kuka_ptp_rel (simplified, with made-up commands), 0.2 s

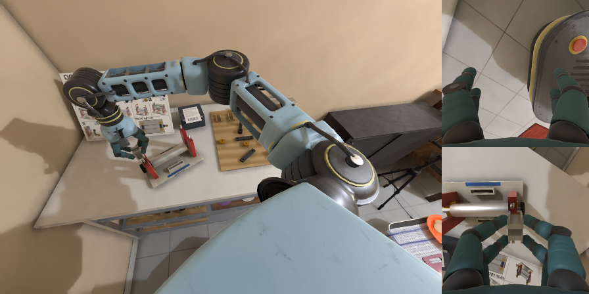R joints 99 19 -96 78 -82 89 156, 521 -57 962, 0 -1 -100, 13 99 -1, 18, tips 19 -17 131, 19 17 131, -19 17 131, -19 -17 131. L joints -13 22 -45 42 -163 18 -57, 93 291 373, 0 0 -100, 0 -100 0, 112, tips 19 66 131, 19 -66 131, -19 -66 131, -19 66 131. Torso joints 662. Base. Head -44 52. Camera 107 -52 1356, 44 -44 -78, -70 -72 0

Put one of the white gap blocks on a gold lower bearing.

R: PTP_REL {A1 -0.34, A2 1.23, A3 0.12, A4 0.83, A5 0.00, A6 -0.56, A7 -0.87}
R: GRIP(3.0)
